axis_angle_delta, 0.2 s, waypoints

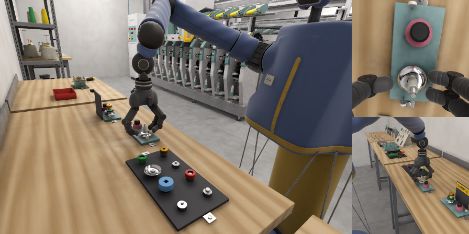R 699 -43 31, 0 0 -100, -92 -38 0, 50, tips 0 -37 160, 15 35 162, -15 35 162. Camera 770 657 365, -25 -90 -36, -97 25 5

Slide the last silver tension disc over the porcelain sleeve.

position: 0.0 0.0 3.0; rotation: -0.69 -0.25 0.68 0.7; gripper: 5.0; thumb: 0.0 0.0 0.0; index: 0.0 0.1 0.0; middle: 0.0 0.1 0.0
